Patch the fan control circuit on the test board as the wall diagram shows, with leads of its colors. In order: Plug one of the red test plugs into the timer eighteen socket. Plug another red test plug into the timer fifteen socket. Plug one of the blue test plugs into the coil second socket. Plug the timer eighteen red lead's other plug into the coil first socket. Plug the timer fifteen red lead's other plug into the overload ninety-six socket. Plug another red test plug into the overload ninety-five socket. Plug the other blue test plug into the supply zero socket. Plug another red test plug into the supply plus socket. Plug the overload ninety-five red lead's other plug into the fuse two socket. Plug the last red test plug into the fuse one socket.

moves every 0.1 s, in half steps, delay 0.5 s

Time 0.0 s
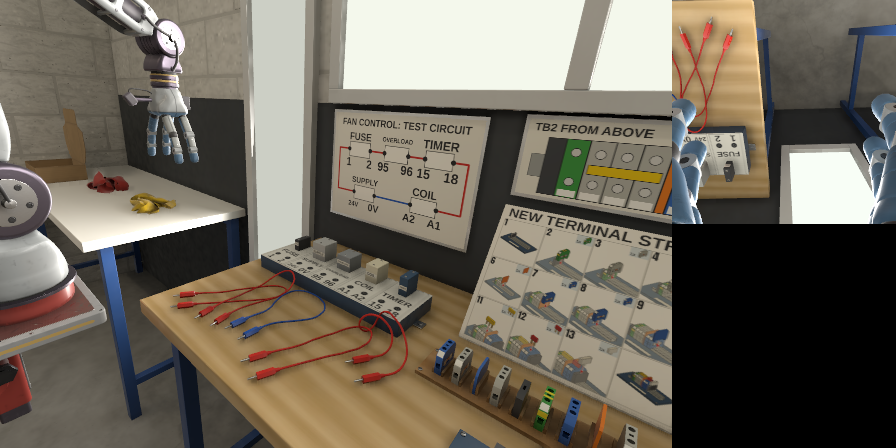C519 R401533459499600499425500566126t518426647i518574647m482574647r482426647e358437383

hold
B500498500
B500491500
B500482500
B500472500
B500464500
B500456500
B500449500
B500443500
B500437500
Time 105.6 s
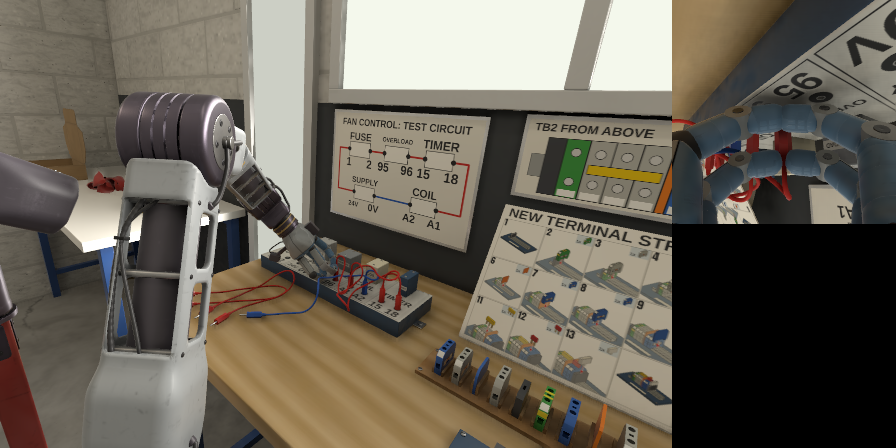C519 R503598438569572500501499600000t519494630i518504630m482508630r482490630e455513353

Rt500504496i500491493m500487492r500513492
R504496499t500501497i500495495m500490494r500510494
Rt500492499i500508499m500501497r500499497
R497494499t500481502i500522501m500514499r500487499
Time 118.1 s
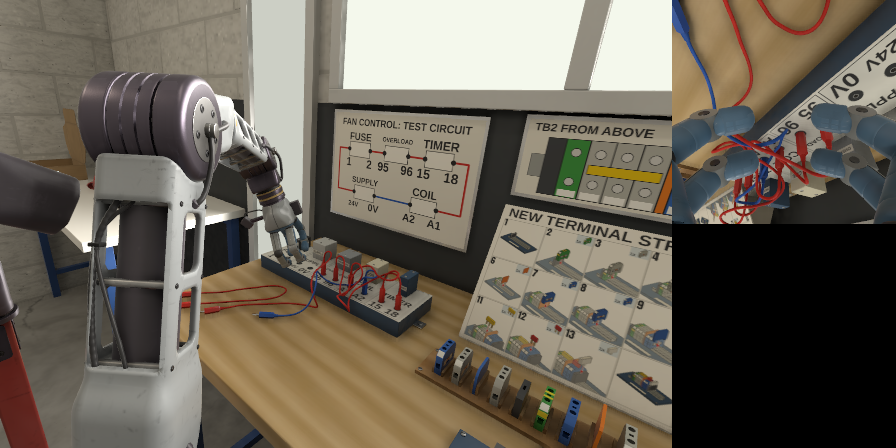C519 R482587431533594500502500600036t518473631i518526630m482527631r482473630e455508339

R511518459501500562500
R512526461501500562500
R513534465501500559500
R512544475501500552500
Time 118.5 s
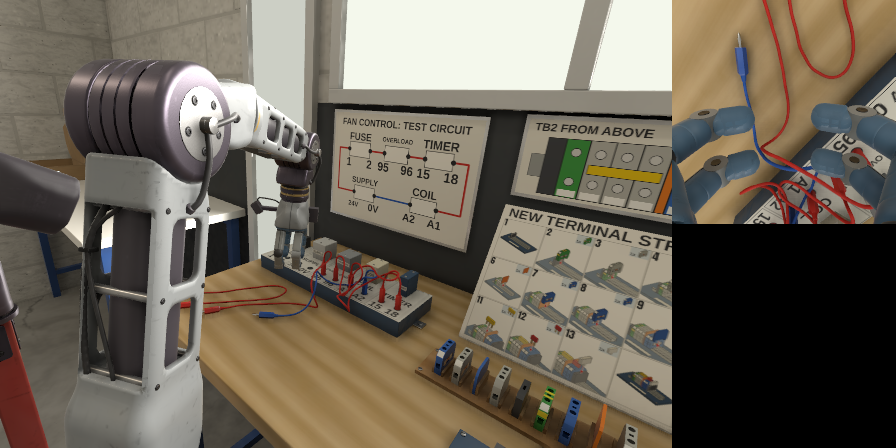C519 R479585421489599500502500600036t518473631i518526630m482527631r482474630e460507331

R511546483499500539500
R505540489
R502526496
R499512498500498500500
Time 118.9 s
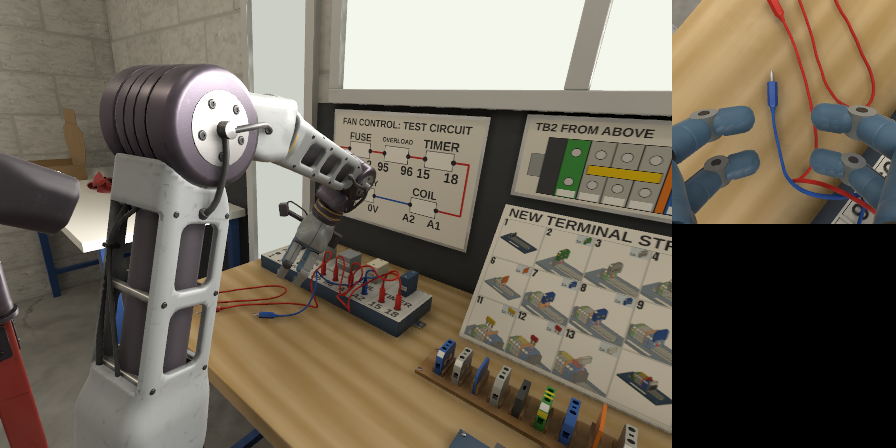C519 R479588412447585501503500600036t518473631i518526630m482526631r482474630e466507333

hold
hold
hold
hold
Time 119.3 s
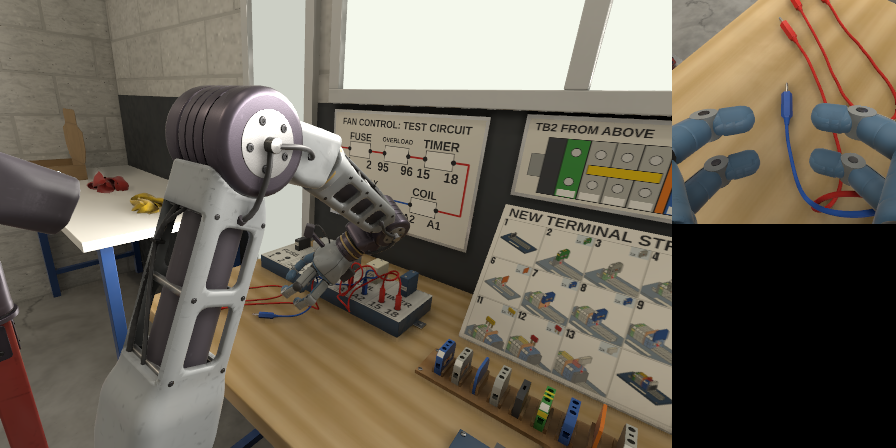C519 R481596408426567502503500600036t518473631i518526630m482526631r482474630e476511340

hold
R498502501
R489510502500502500500t500504500i500496500m500496500r500504500
R478520503500504500500t500505500i500495500m500495500r500505500
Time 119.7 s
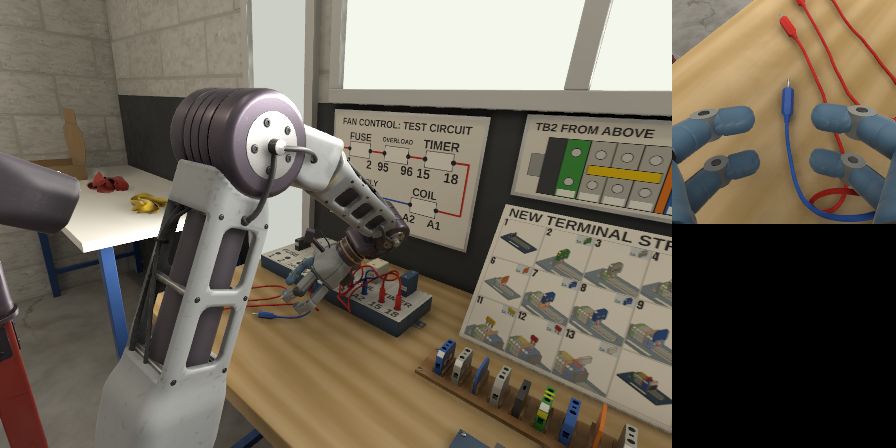C519 R480597408426567502502500600036t518473631i518526630m482526631r482474630e476511341

R463528503500508500500i500495500m500495500r500505500
R453536502500510500500t500503500i500495500m500495500r500505500
R455538501500508500500i500495500m500495500r500505500
R463536503500506500500t500502500i500495500m500495500r500505500
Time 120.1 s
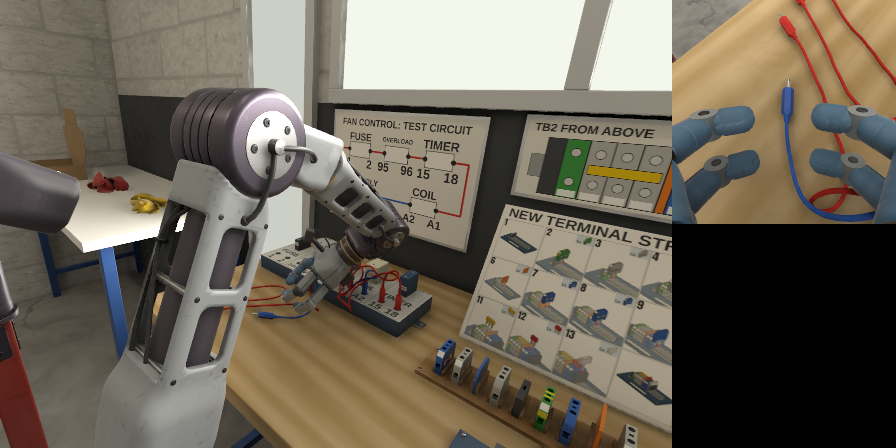C519 R480597408426567502502500600036t518473631i518526630m482526631r482474630e476511341

R475528502t500503500i500495500m500495500r500505500
R487518502t500504500i500495500m500495500r500505500
R496510501t500504500i500495500m500495500r500505500
Rt500504500i500495500m500495500r500499501
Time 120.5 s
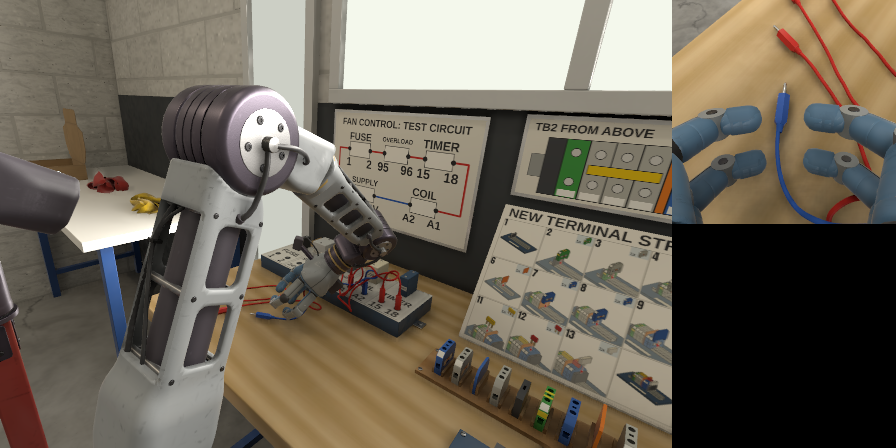C519 R474603409426567505507500600026t518478631i518521630m482521631r482479630e474510340

Rt500504500i500495500m500495500r500499501
Rt500504500i500495500m500495500
Rt500504500i500495500m500495500
Rt500504500i500495500m500495500r500499502
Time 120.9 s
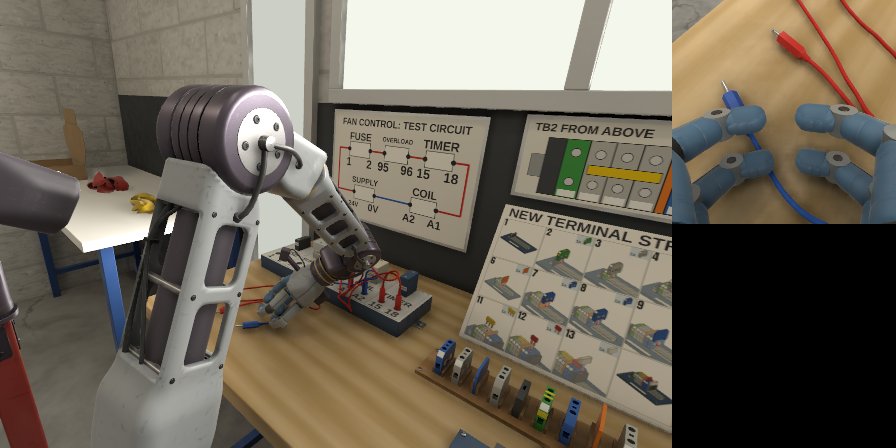C519 R468608409426567507510500600017t518482631i518515631m482515631r482485630e473511341

Rt500504500i500495500m500495500
Rt500505500i500495500m500495500
Rt500505500i500495500m500495500
Rt500505499
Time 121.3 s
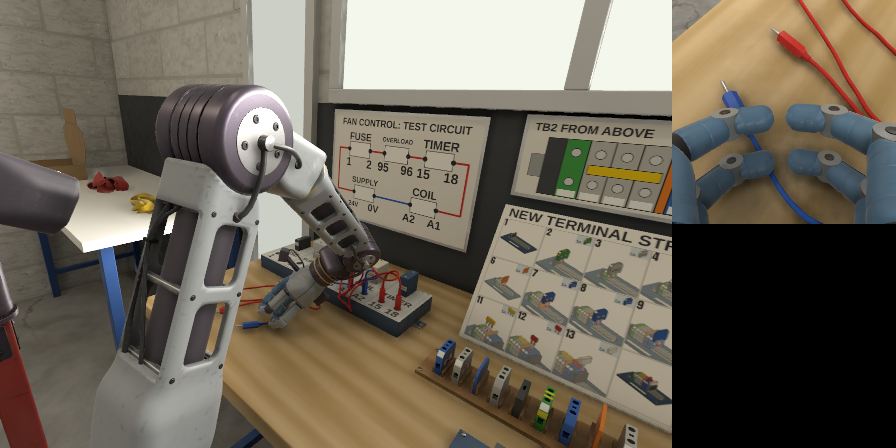C519 R468609409426567507510501600006t518487631i518509631m482509631r482485629e473510341

Rt501506499
Rt501506499
Rt500507498
Rt500505496i500492495m500496498r500503500
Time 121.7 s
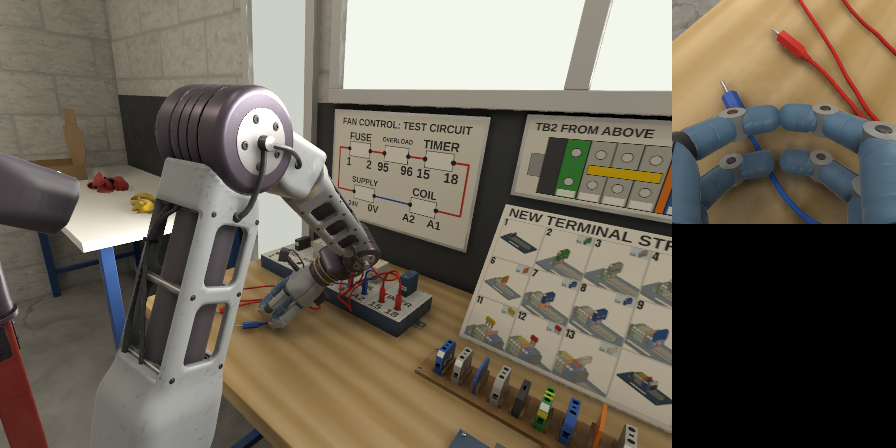C519 R468609409426567507510501600000t518491631i518504631m482503631r482485629e473510341

Rt500511491i500481487m500487491r500513495
Rt500518484i500472476m500479481r500522487
R501504502t500522480i500467469m500475475r500528481
Rm500476476
Ri500468470
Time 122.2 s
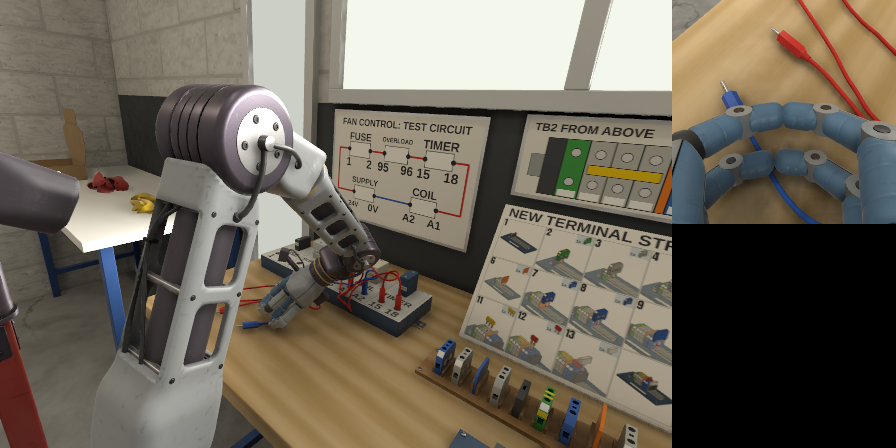C519 R468609409426567507510501600000t518494634i518506634m482500631r482485629e473510341

Rt500521482
R501502502t500516486i500474477m500483483r500522486
R501500502t500500495i500495491m500503496r500507496
R504498502t500484500i500517498m500524502r500492502
R507496500t500479500i500523499m500528502r500486503
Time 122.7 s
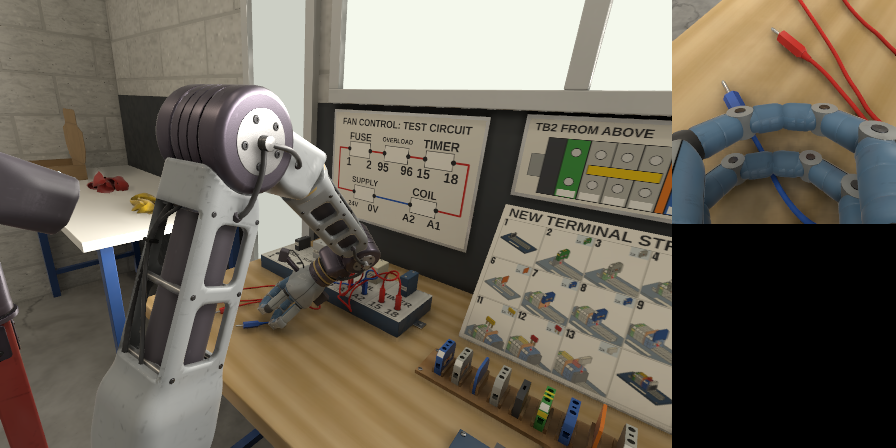C519 R468609409426567507510501600000t519495631i518504632m482496629r482486628e473511341

R516490499m500523503r500483504
R525480498i500511501r500486502
R532472498r500495501
R534468497m500502500r500501500
R536466496m500502500
R536468496
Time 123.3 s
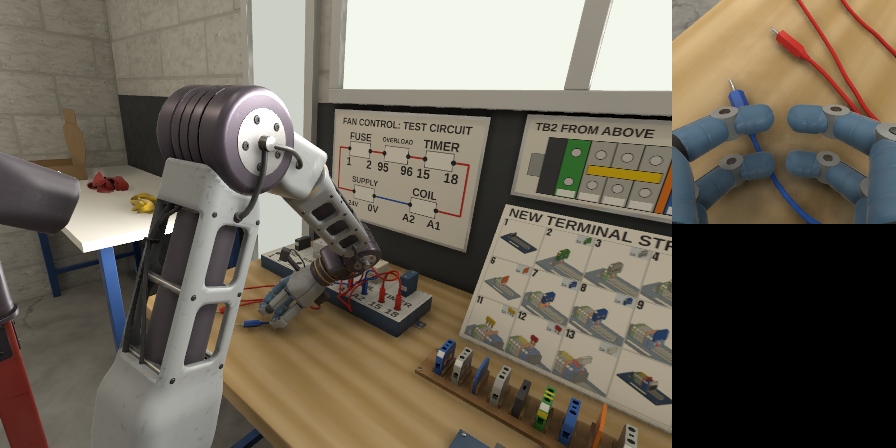C519 R468608409426567507510500600018t519482631i518515630m482514630r482482629e473511341

R528474498
R519482499
R510492501
R504498499
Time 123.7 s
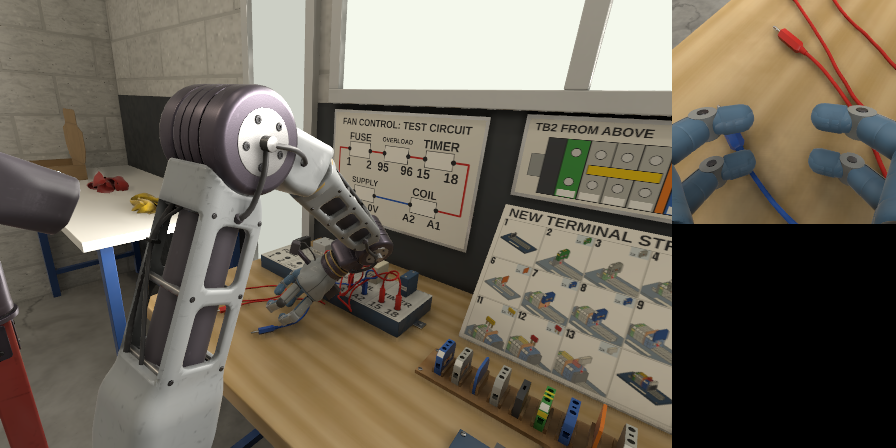C519 R473604409426567507510500600037t519473630i518526630m482525631r482471631e474510340

hold
hold
hold
hold
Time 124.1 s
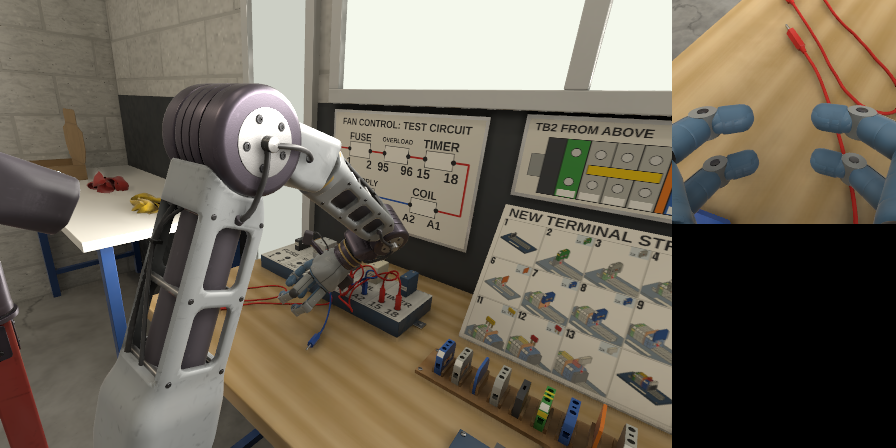C519 R480598408426567507510500600037t519473630i518526630m482527631r482473631e475510339

hold
hold
R506494498500492500500m500499500
R513490498500482500500
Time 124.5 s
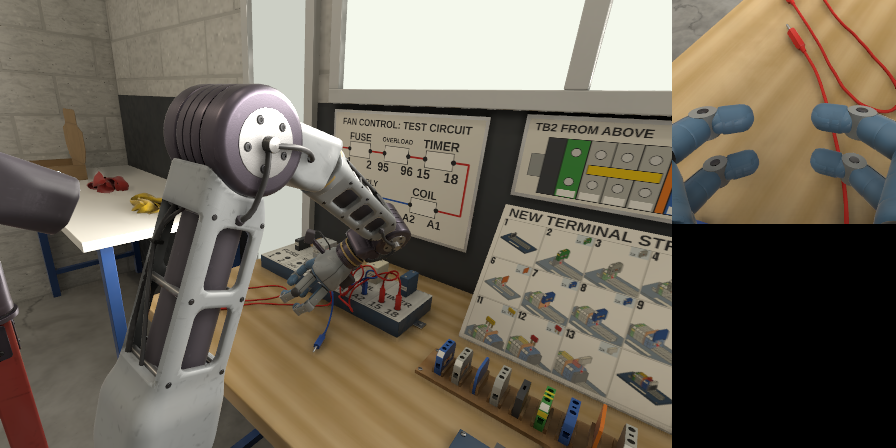C519 R481597408426567507510500600037t519473630i518526630m482527631r482473631e475510339

R519486497500466500500
R523484494500452500500
R524488493500444500500
R524492493500442500500
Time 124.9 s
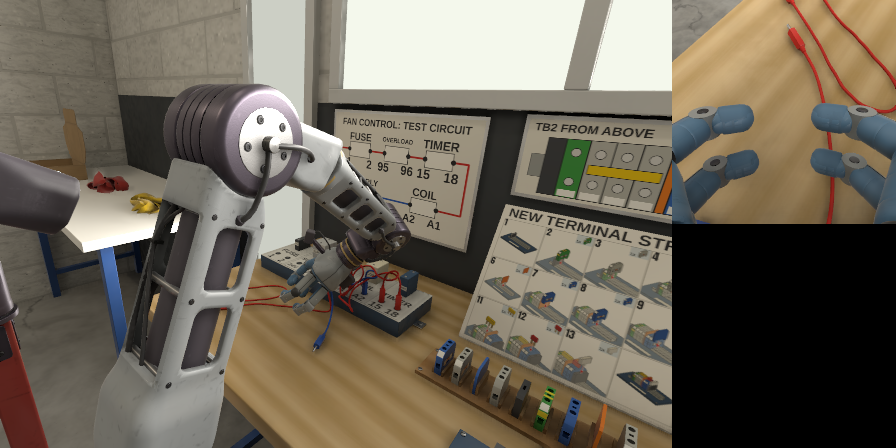C519 R481597408426567507510500600037t519473630i518526630m482527631r482473631e475510339

R522494493500440500500
R522496493500440500500
R523500494500440500500
R524504493497440499500
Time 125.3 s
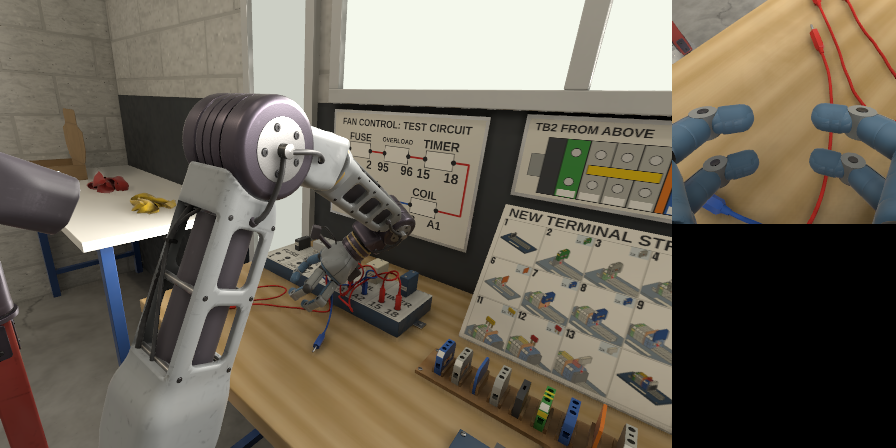C519 R484595407426567491487500599037t519473630i518526630m482526631r482473631e479513344

R524508493499440498500
R527510494500440500500
R528514496500446500500
R527516497499454498500
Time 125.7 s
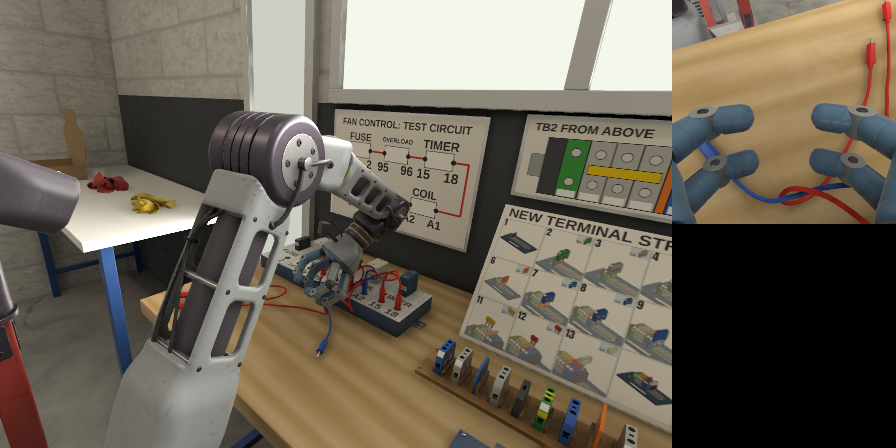C519 R490593404437567462448499585037t519473630i518526630m482526631r482473631e481517354

R519514497499468498500
R513510498500480500500
R507506500500490500500
hold
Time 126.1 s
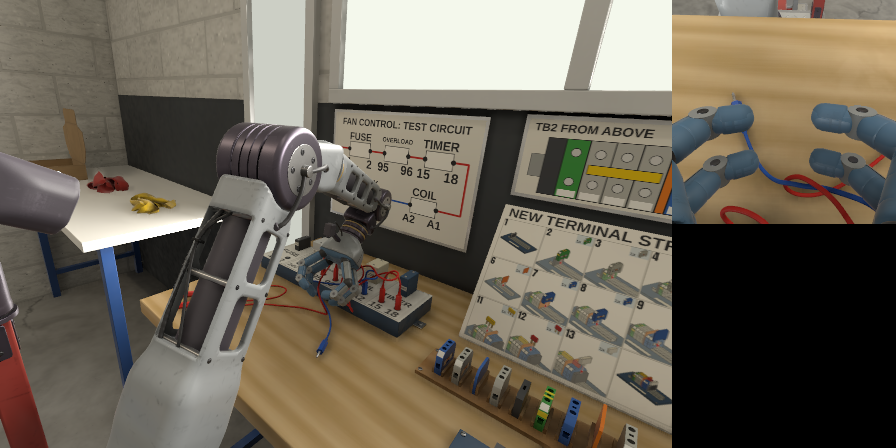C519 R496594402458567439417499556037t519473630i518526630m482526631r482473631e480521362

R500500500
hold
R499502498t500502500i500498500m500498500r500502500
R498508487t500505500i500495500m500495500r500505500
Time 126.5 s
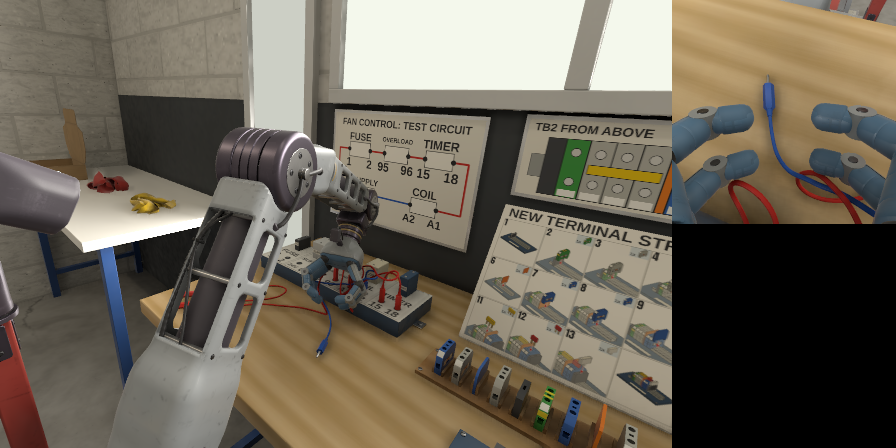C519 R501597401475567430406500534037t519473630i518526630m482526631r482473631e479522365

R498518472500498500500m500495500r500505500
R496528455t500504500i500495500m500495500r500505500
R495534446500496500500i500495500m500495500r500505500
R495534446t500502500i500495500m500495500r500505500
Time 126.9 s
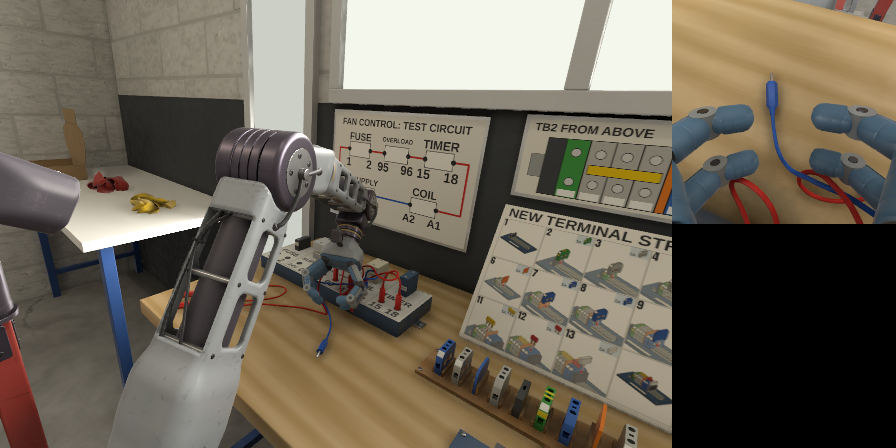C519 R501597401476567430405500532037t519473630i518526630m482526631r482473631e479523365

R496534455t500503500i500495500m500495500r500505500
R497528471500498500500t500503500i500495500m500495500r500505500
R497520485t500504500i500495500m500495500r500505500
Rt500504500i500495500m500495500r500505500
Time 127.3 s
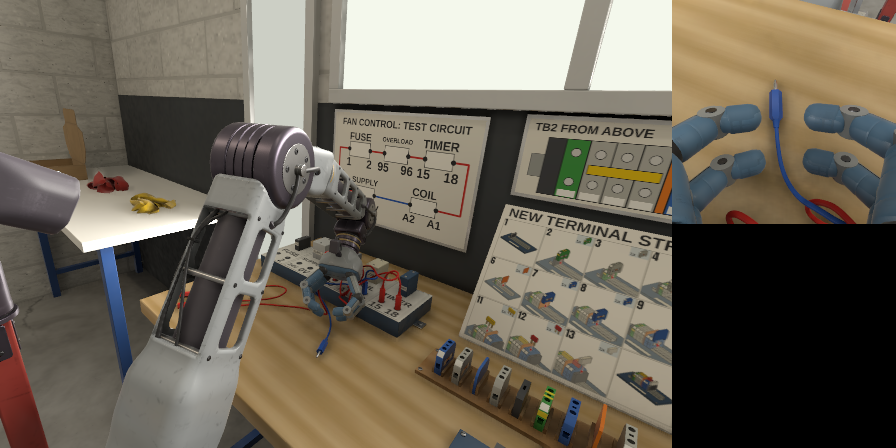C519 R500602394477567429405500531026t519478631i518521630m482521631r482479631e478521362

Rt500504500i500495500m500495500r500505500
R500502500t500504500i500495500m500495500r500505500
Rt500504500i500495500m500495500r500505500
Rt500504500i500495500m500500501r500500501
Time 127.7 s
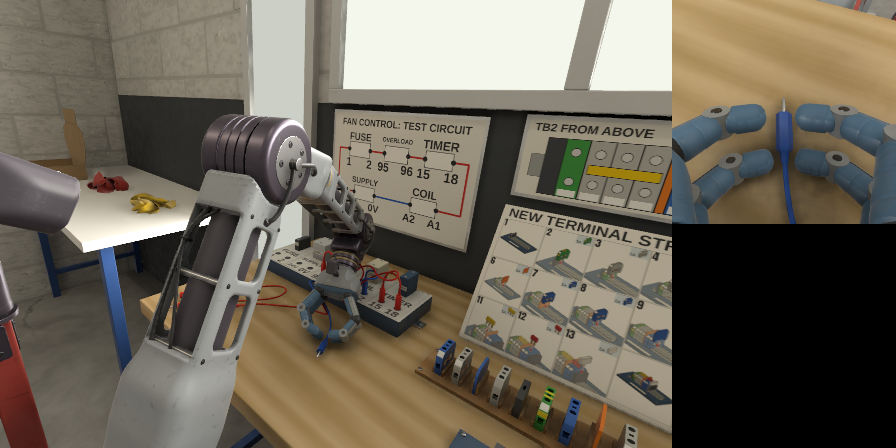C519 R500608386478567429404500529017t519482631i518515630m482515631r482485631e477518358

Rt500505500i500496500m500501500r500499500
Rt500505500i500495500
Rt499505500i500495500
Rt499505499
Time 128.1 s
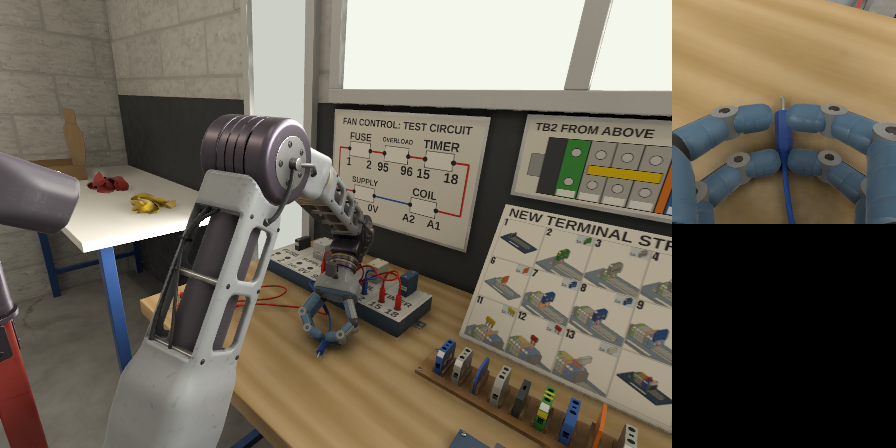C519 R499609386478567429404500529006t519487631i518509631m482510631r482490631e477518358

Rt500506499
Rt500502498i500495497m500497499r500502499
Rt500502497i500495496r500503499
Ri500494496m500496499r500504499
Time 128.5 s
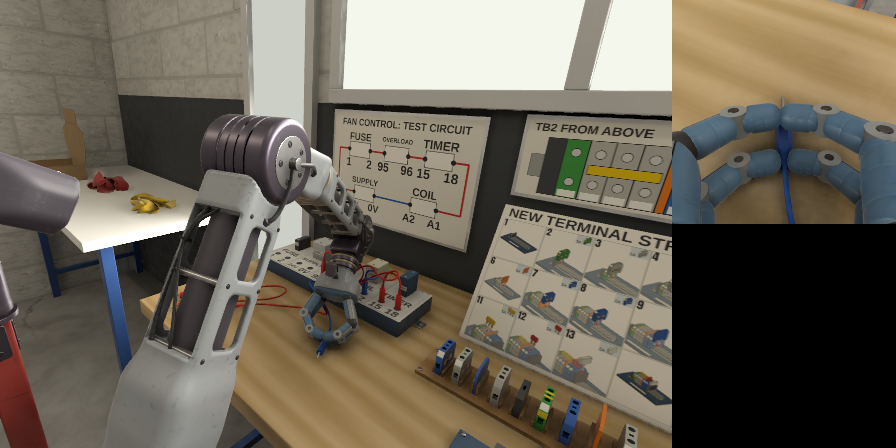C519 R499609386478567429404500529000t519492632i518505632m482510630r482490630e477518358

Rt500504498i500494497
Rt500505497i500492496m500494498r500506498
Rm500494497
R500500500
R498488501t500506497i500492495m500494497r500506497
R497472502500502500500t500506496i500491494m500493496r500507496
R488448508503510498500t500507496i500490494m500492496r500508496
R479434516508522497500i500489493m500491495r500509495
R469434526513538494500t500508496m500490495
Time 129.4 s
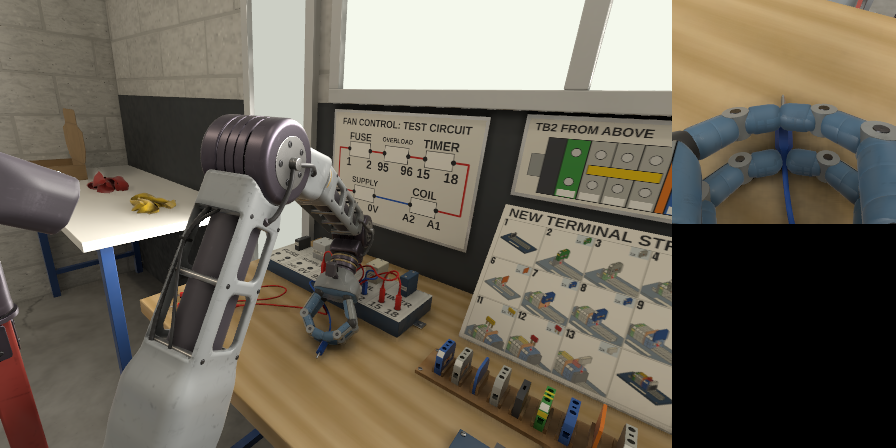C519 R499609386478567429404500529000t518492631i518504632m482509630r482491630e477518358

R462444533516550492500t500508495i500488492m500490494r500510494
R458454535519558489500i500487491m500489493r500511493
R457464536518560488500t500509494i500486491m500488493r500512493
R460470537517560486500i500485490m500487492r500513492
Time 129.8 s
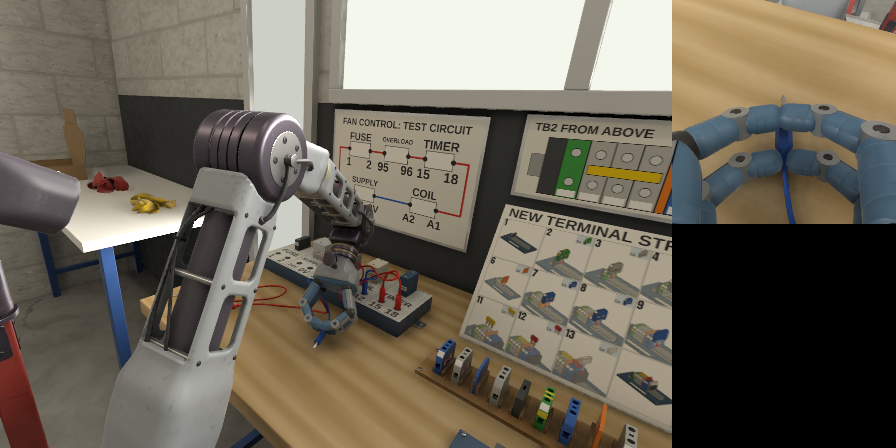C519 R498601387476568431406500534000t518493631i518504631m482509631r482491630e476517356

R461474538515560483500t500510494
R463478539514560481500t500510493i500484489m500486491r500514491
R462482540511560481500t500511492i500483488m500485490r500515490
R463482542510558479500r500516490
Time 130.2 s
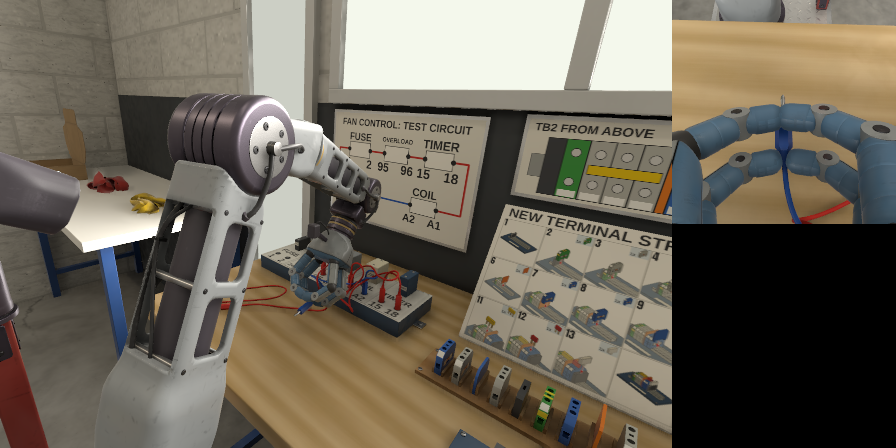C519 R489591394460578452424500565000t518493631i518504631m482509631r482491631e473513347

R464484543507558478500t500512491i500482487m500484489r500516489
R467486544506558477500i500481486m500483488r500517488
R468488545504558473500t500513491i500480486m500482488r500518488
R467488548499556469500i500480485
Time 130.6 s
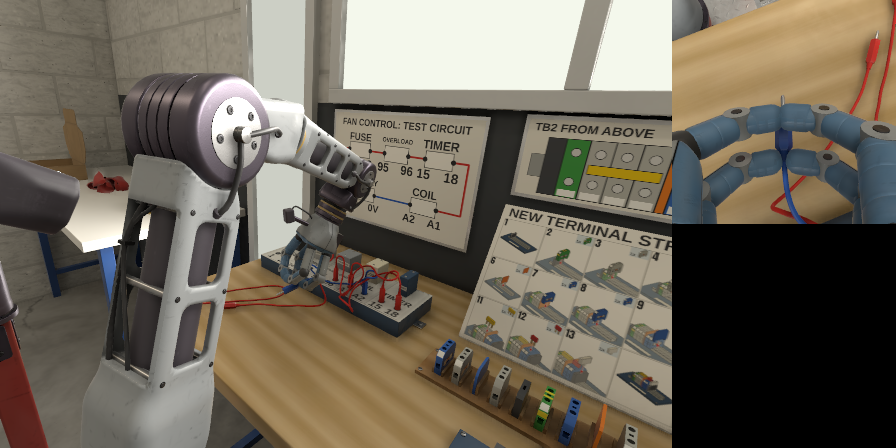C519 R481586403456587479457500590000t518493631i518504631m482509631r482491630e467508337

R469490554495552467500t501514490i500479484m500481487r500519487
R468490560492538460500i500478483m500480486r500520486
R470492563489522452500t500514489i500478483m500480485
R477496563488502446500t500515489i500478483m500479485r500521485
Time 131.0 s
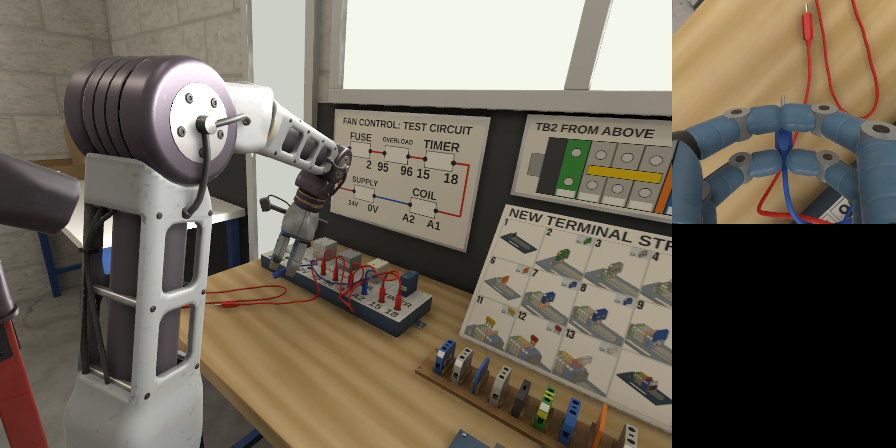C519 R474583413467594499498500600000t518493631i518504631m482509631r482491630e461506328

R491500562487486444500t500515488i500477482m500478484r500522484
R506506556488476446500t500516488i500477481m500478483
R520512552491470446500i500476481m500477483r500523483
R535520553493470447500t500516487i500475479m500476482r500524482
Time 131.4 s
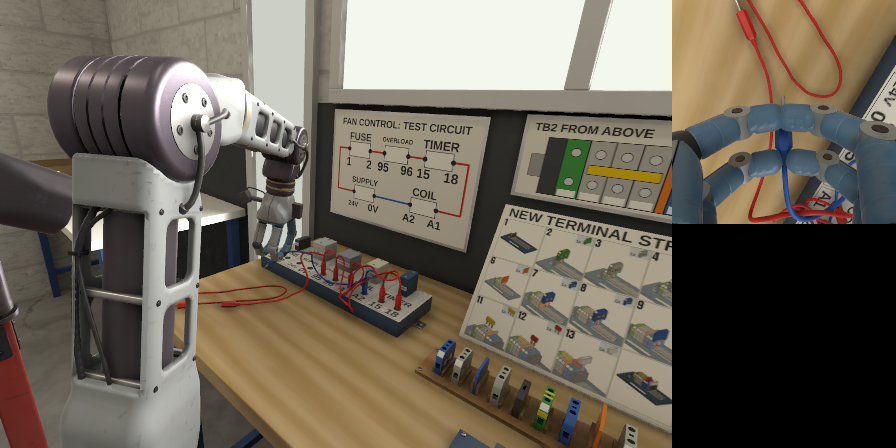C519 R469581425494600502529500596000t519494631i518503631m482509631r482491630e457506330

R548528557494476448500t500517487
R558534558497484456500t500517486i500474478m500475481r500525481
R559534552498492465500t500518486i500474477m500475480r500526480
R547528538501496480500t500518485i500473476m500474479r500526479
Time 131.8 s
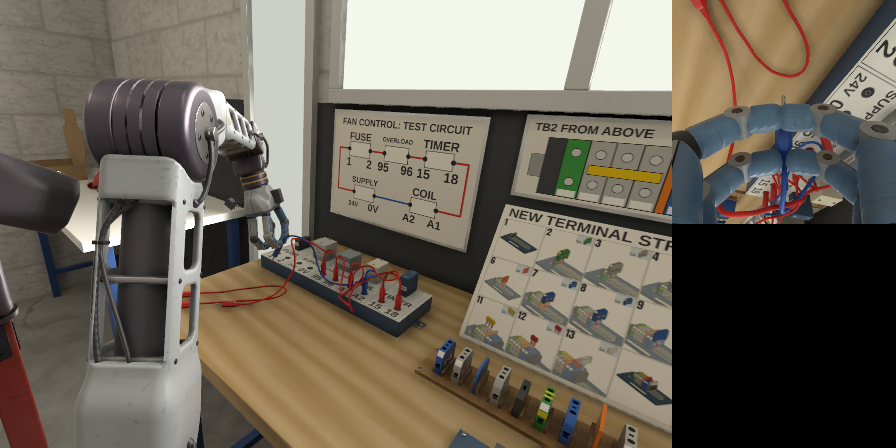C519 R469582436533594495519499598000t519494631i518503631m482509630r482490630e453510345

R530520523500498493500m500474478r500527478
R514508510t499519485i500472475m500473478
Rt499519484i500472474m500473477r500528477
Ri500471473m500472476r500528476
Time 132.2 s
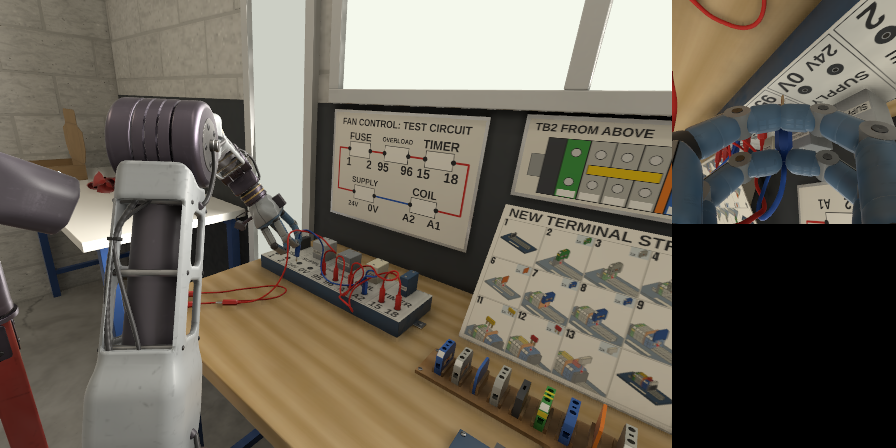C519 R480587448563578498503500600000t519494631i518503631m482509631r482490631e449515356

Rt500520484r500529476
hold
hold
hold
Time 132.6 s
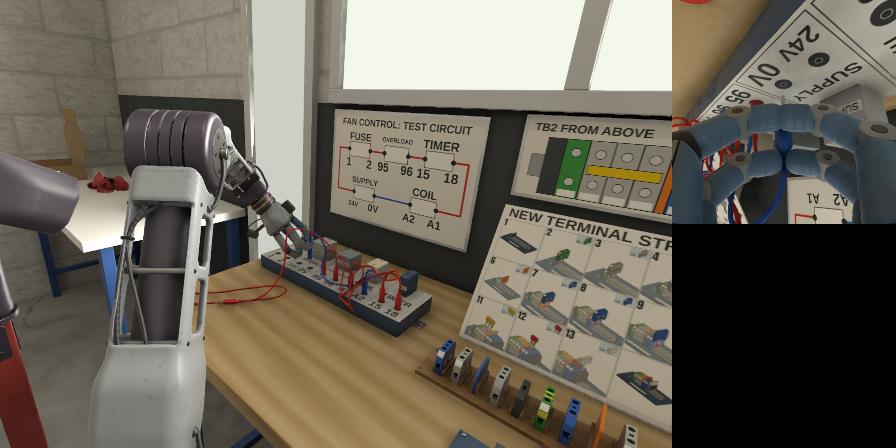C519 R486590453567574499502500600000t518494631i518503631m482509631r482490630e450518363

hold
hold
hold
hold
